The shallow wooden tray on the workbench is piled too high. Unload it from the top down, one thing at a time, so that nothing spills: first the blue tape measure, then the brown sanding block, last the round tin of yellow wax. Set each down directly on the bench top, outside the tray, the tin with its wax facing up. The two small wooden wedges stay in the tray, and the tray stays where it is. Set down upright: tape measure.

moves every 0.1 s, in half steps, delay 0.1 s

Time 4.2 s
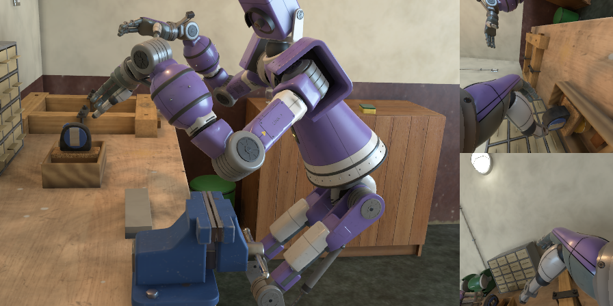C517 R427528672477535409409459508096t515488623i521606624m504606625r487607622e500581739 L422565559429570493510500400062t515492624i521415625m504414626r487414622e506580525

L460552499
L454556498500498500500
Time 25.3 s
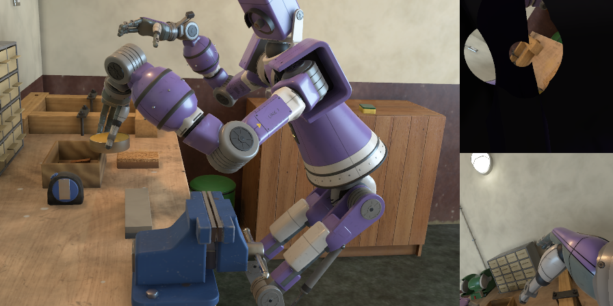C517 R427528672477535409409459508096t515488623i521606624m504606625r487607622e500581739 L432580551472596495517500401089t515510624i521406625m504406625r487412622e505575522

L558564485
L529582493
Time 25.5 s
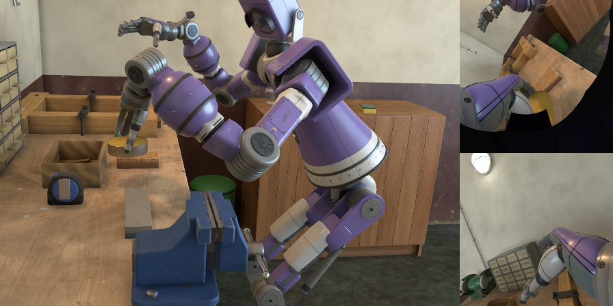C517 R427528672477535409409459508096t515488623i521606624m504606625r487607622e500581739 L443583549472596495517500401089t515510624i521406625m504406625r487412622e515577517

L511576497
L503554499
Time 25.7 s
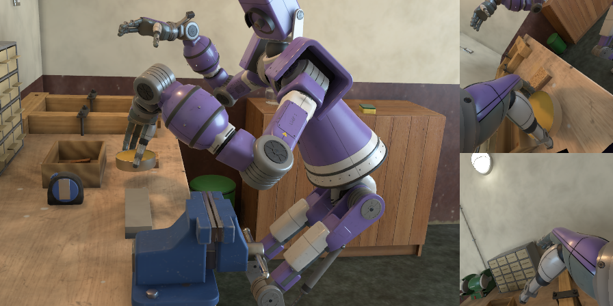C517 R427528672477535409409459508096t515488623i521606624m504606625r487607622e500581739 L446594548473596495517500401089t515510624i521406625m504406625r487412622e523582516

L500536500t499481504i499514501m500506500r501502500
L500518500
